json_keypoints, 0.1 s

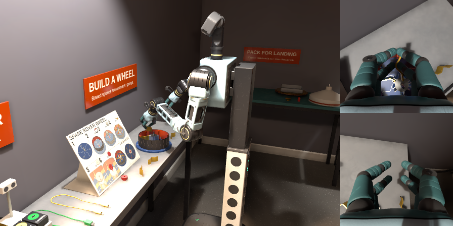R 455 -339 166, 65 -17 -74, 0 -97 23, 20, tips 19 -18 131, 19 18 131, -19 18 131, -19 -18 131. L 474 -28 122, 51 -38 -77, -57 -82 3, 0, tips 19 7 131, 19 -7 130, -19 -9 131, -19 8 131. Base. Camera -266 1591 762, 32 -90 -30, -94 -34 2
{"right": {"points": [377.2, -318.4, 255.0, 455.1, -319.6, 161.5, 455.0, -358.4, 170.5], "thumb": [18.6, -18.1, 130.7], "index": [18.6, 17.9, 130.7], "middle": [-18.6, 17.8, 131.2], "ring": [-18.6, -17.6, 130.7]}, "left": {"points": [413.6, 17.6, 215.0, 468.6, -36.6, 122.6, 480.0, -20.2, 121.9], "thumb": [18.6, 6.9, 130.6], "index": [18.6, -6.6, 130.3], "middle": [-18.6, -8.9, 131.1], "ring": [-18.6, 8.3, 131.4]}, "base": [0.0, 0.0, 0.000]}

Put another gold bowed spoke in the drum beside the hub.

{"right": {"points": [377.3, -318.1, 254.9, 455.2, -319.5, 161.5, 455.1, -358.3, 170.5], "thumb": [19.1, -17.9, 130.2], "index": [18.6, 18.7, 130.9], "middle": [-18.6, 18.2, 131.3]}, "left": {"points": [415.3, 18.9, 208.2, 469.4, -36.6, 116.0, 481.0, -20.3, 115.2], "thumb": [18.6, 5.4, 130.1], "index": [18.6, -4.1, 129.1], "middle": [-18.6, -3.1, 128.8], "ring": [-18.6, 2.4, 129.1]}, "base": [0.0, 0.2, 0.000]}
